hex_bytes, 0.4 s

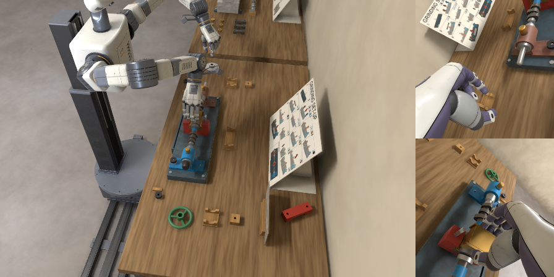R -48 994 1060, 0 100 -1, -13 -1 -99, 39, tips 15 20 124, 21 73 125, 4 74 125, -13 73 122, -28 90 109. L 6 953 1468, 0 100 0, -60 0 80, 17, tips 15 -24 124, 15 -70 126, 7 -43 74, -10 -40 66, -21 -39 59. Base. Camera 1145, 0 74 68, 100 0 0

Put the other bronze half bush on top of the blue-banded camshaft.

8007F981B800800800C03800800800800800800800800800800800800800800800800800800800800800D23800800800800800800800800800800800800800800800800800800
